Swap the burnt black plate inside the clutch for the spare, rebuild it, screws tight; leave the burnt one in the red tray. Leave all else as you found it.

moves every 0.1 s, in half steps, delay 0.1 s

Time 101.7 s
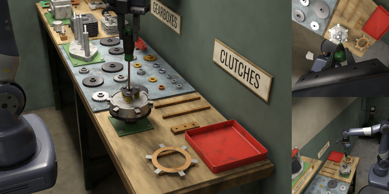C530 R489602505500600500590500456031e422527458

R499500496498616498500
R499500496500618498500
R497498495500618498500
R498498498500616500500
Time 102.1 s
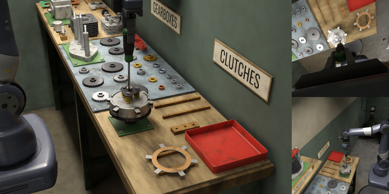C530 R489602505500600500523500403031e421527458

R498498498500616500500
R498498498500616498500
R496498499498616498500
R496500499498616500500
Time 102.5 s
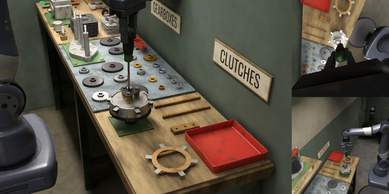C530 R488602504500600500439500421031e421527457

R498500500500618498500
R498498500500618498500
R498498500500610498500
R498506500500566500500
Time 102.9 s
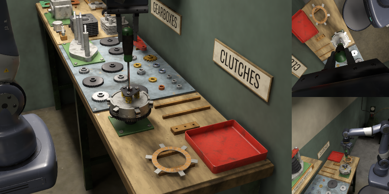C530 R488602505500600500400500497031e421527457

R498512500500516500500
R500510498500454500500
R503504496500406500500
R503502496500386500500
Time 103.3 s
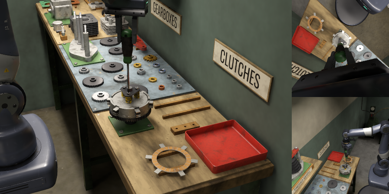C530 R488603505500600500401500511031e421527458

R503502496500382500500
R503502496500380500500
R504502499500380500500
R504502499500380500500
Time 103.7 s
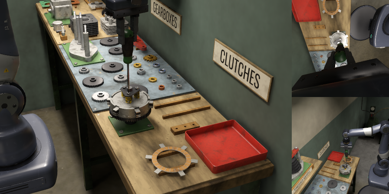C530 R488603505500600500427500432031e421527458

R504502499500380500500
R504502499502378500500
R504502501500378500500
R502502500500380500500
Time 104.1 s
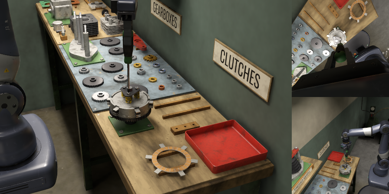C530 R489603505499600500508500400031e422527458

R502502500502380498500
R502502500502380498500
R502502502500382500500
R502502502500380500500
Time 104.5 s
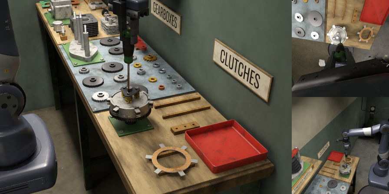C530 R489603505500600500582501443031e422527458

R500502500502380500500
R500502500502380498500
R498502500502380498500
R498502500502380500500
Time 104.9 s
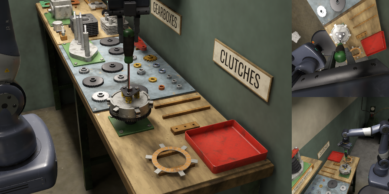C530 R489603505499600500598501518031e422527458

R498502500500380500500
R498502500500380500500
R498502500502388500500
R500502498502430500500
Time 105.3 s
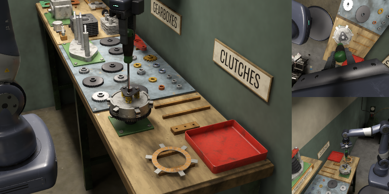C530 R488603506500600499537501593031e422527458

hold
hold
hold
R500494500500506498505
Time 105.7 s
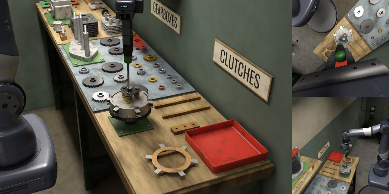C530 R488603506500600500508500600031e421527458

R501486496500514498500
R503478482501530496500
R504478462499546496500
R506490442497558493500
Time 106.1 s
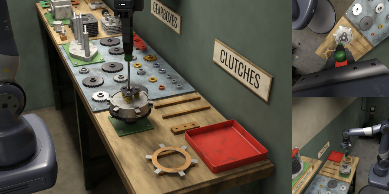C530 R488602505500600500516500599031e420527457

R507508424495566491500
R510530408488574486500
R511550400481574480500
R510570404475560477500
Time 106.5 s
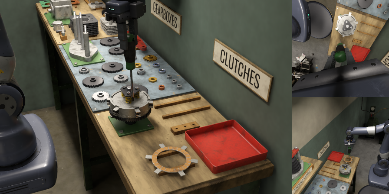C530 R490603489507600494565500576031e415526452

R509584414472544477500
R509594426467530478500
R507598434463520481500
R506598442464516484500
